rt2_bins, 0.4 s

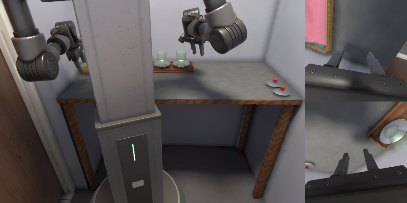R 280 -467 147, 18 -32 -93, 88 47 1, 39. L 397 149 130, 32 -12 -94, -88 34 -34, 61. Base. Camera -698 55 511, 83 -21 -52, -28 -96 -5

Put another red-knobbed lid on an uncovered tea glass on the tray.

0 81 73 124 126 128 110 165 128 128 128 128 128 128 114 128 128 128
